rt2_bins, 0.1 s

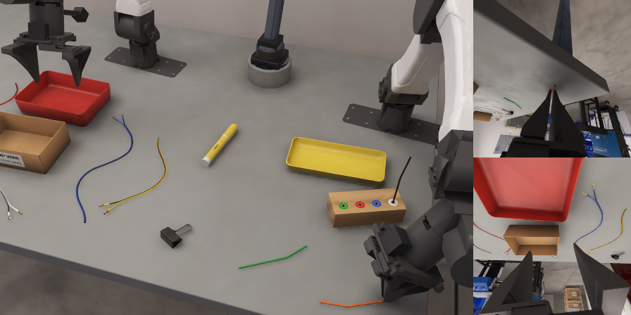R 340 -303 122, 39 7 -92, -35 93 -8, 75. L 480 381 14, 28 -45 -85, 85 52 0, 5. Camera 952 354 673, -67 -31 -68, -41 91 -1

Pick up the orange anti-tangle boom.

0 128 128 128 128 128 128 0 128 128 128 128 128 128 255
